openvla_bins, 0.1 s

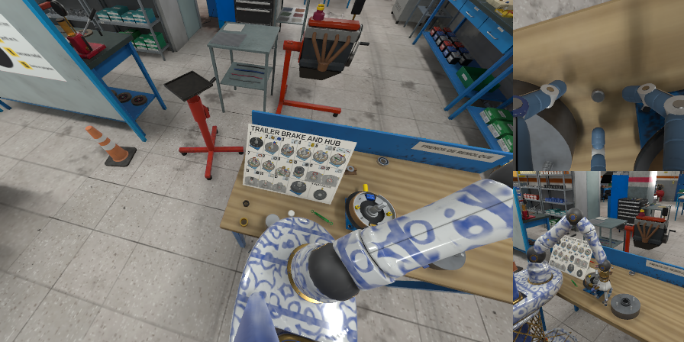R 582 294 694, 0 52 85, -53 -72 44, 71, tips 0 -51 147, 35 20 143, -35 20 143. Base. Head 14 59. Camera 1598, 0 -52 -85

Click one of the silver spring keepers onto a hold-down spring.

128 128 128 128 128 129 96 128 131 126 125 127 127 131 127 127 128 128 128 128 128
